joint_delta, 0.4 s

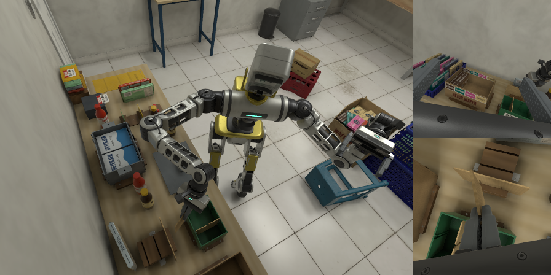R joints 98 48 -89 99 -113 92 81, 544 -269 204, 43 -26 -87, -51 -86 0, 2. L joints 57 46 14 118 -94 85 3, 421 266 497, 76 -65 -7, -65 -76 -5, 110. Torso joints 389. Base. Camera 800 -252 1067, -59 5 -81, -5 99 9

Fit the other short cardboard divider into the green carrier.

R536384447514560625841498 B500500500
